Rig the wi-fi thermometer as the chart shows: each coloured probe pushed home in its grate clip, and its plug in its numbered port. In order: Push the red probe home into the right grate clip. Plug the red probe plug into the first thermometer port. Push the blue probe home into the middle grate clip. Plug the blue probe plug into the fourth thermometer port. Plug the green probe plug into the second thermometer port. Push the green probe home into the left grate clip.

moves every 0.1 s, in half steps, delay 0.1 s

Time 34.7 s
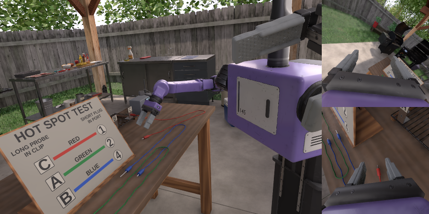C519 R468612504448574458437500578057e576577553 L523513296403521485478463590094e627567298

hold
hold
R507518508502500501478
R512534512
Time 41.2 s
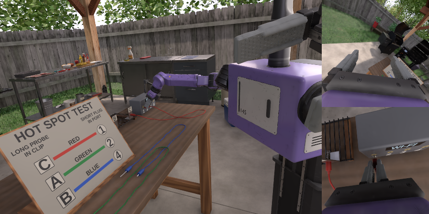C519 R468617598451584524544500590012e573574554 L523513295403521485478463590094e627567298

R497502501
hold
hold
R504500496501500503500
R513500493
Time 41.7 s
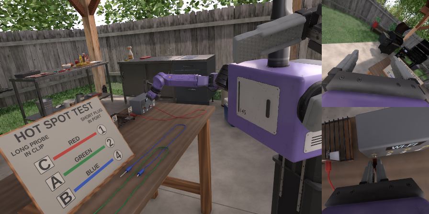C519 R468617598451583525544500590012e574574554 L523513296403521485478463590094e627567298

R515500492
hold
hold
R502500501
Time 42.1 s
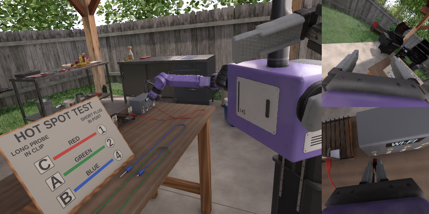C519 R470617597449583525544500590012e576576554 L523513296403521485478463590094e628567298

L497500501
hold
R500500500 L500500500
hold
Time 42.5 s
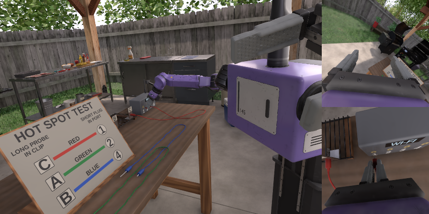C519 R470617597450583525544500590012e577576554 L523513296403521485478463590094e627567298

R498500499
R495500502
R494502504
R490500506
R488500505
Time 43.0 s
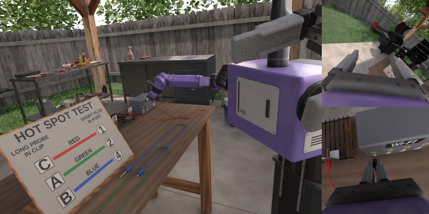C519 R470617597450583525544500590012e576575554 L523513296403521485478463590094e627567298

R487498507
R488500505
hold
hold
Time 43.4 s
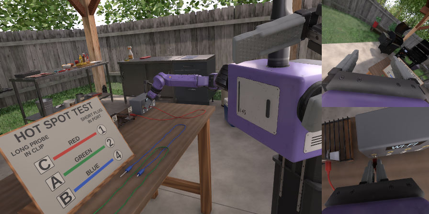C519 R468617598450583524544500590012e574575554 L523513296403521485478463590094e627567298

hold
R497502501500500500500
hold
R497502501502500501500
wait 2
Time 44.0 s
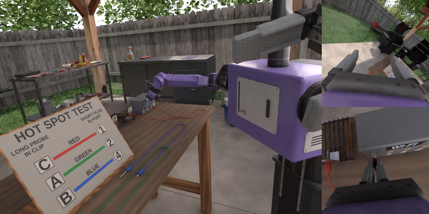C519 R468617598451584524544500590012e574575554 L523513296403521485478463590094e627567298

hold
R496500503
R496500503501500503500
hold
R495500502
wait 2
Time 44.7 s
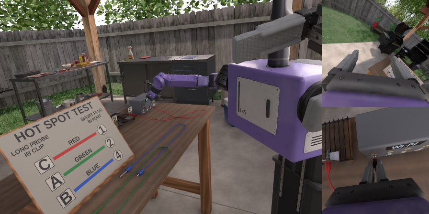C519 R468617598450583525544500590012e574575554 L523513296403521485478463590094e627567298

R494498504
R496498504
R496500504
R496502504
R496504504
R495506502
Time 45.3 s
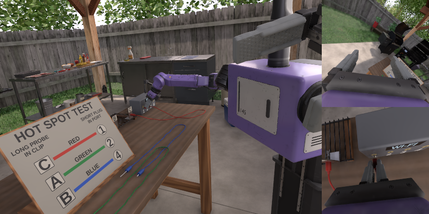C519 R468617598450583525544500590012e574575554 L523513295403521485478463590094e627567298

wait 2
R493504501
R493502501
R493500501
hold
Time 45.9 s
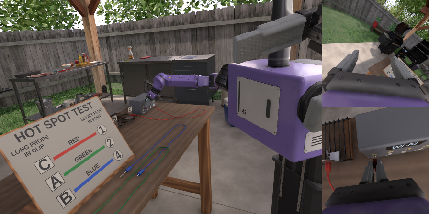C519 R468617598450583525545500590012e574575554 L523513296403521485478463590094e627567298

R495498502
R495496502
hold
R496498504
R494500504
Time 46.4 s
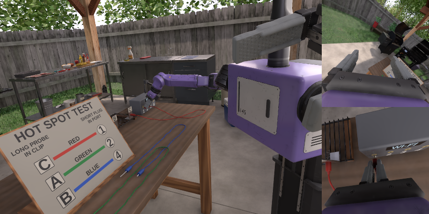C519 R468617598450583525544500590012e574575554 L523513296403521485478463590094e627567298

R495500502
hold
hold
R495500502499500502500
R494500504
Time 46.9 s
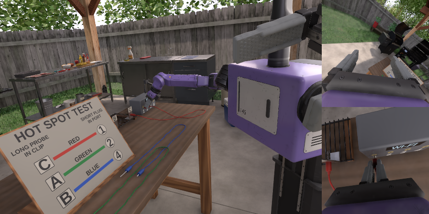C519 R468617598450583525544500590012e574575554 L523513296403521485478463590094e627567298

R495502506
R496502507
R496504507
R496506507
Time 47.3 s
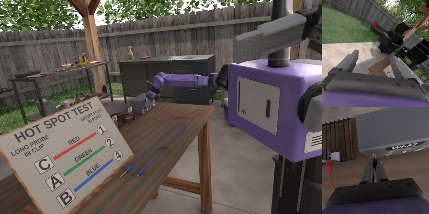C519 R468617598450583524544501590012e573575554 L523513295403521485478463590094e627567298

R496508507
R496508507
R496510507
R496508504
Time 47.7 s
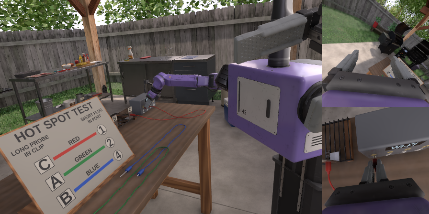C519 R468617598450583524544501590012e574575554 L523513295403521485478463590094e628567298

R493508501
hold
R492504498
R490500497
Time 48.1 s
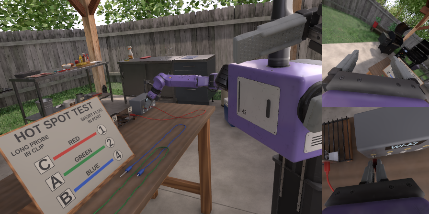C519 R468618598450583524545501589012e574575554 L523513296403521485478463590094e627567298

R491500496
R491498496
R491496496
R490494497
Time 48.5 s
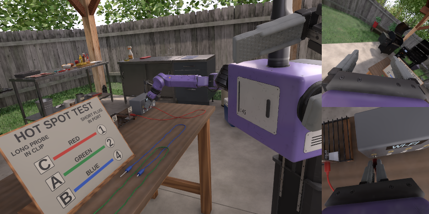C519 R468618598450583524545500589012e574575554 L523513296403521485478463590094e627567298

R492492498
hold
R495500502
hold
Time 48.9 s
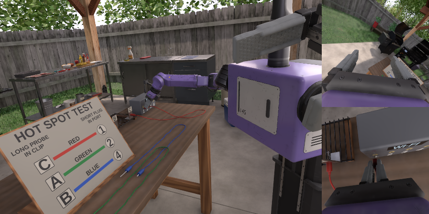C519 R468617597451583524545501589012e573575554 L523513296403521485478463590094e627567298

hold
hold
R494502504
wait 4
R496498504
hold
R496496504
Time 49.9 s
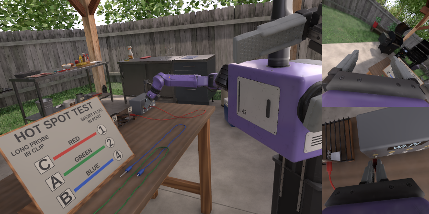C519 R468617597450583524544501590012e573575554 L523513296403521485478463590094e627567298

R496496507504500502500
R496494507
R498494508
R498498508
